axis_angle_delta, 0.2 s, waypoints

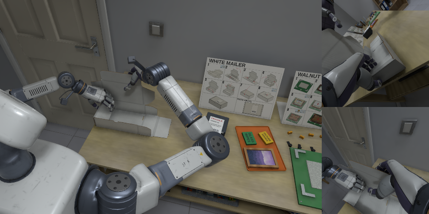R 592 -57 218, -12 63 -77, 98 19 1, 50, tips 15 14 124, 21 79 125, 4 79 126, -12 80 122, -27 82 109. L 568 72 46, 18 -18 -97, -4 98 -19, 48, tips 15 -20 124, 21 -83 126, 4 -82 125, -12 -73 121, -27 -75 109. Base. Camera -140 -375 894, 67 15 -72, 24 -97 2

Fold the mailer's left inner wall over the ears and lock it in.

right position: 0.0 0.0 0.0; gripper: 5.0; thumb: 0.0 0.0 0.0; index: 0.0 -0.2 0.0; middle: 0.0 0.0 -0.1; ring: 0.0 0.0 0.0; little: 0.0 0.0 0.0
left position: 0.1 0.2 -0.7; rotation: 0.99 0.14 0.00 4.5; gripper: 4.6; thumb: 0.0 -0.3 0.0; index: 0.0 -0.1 0.0; middle: 0.0 0.0 0.0; ring: 0.0 -0.1 0.0; little: -0.1 0.3 0.0
base: 0.0 0.0 0.0
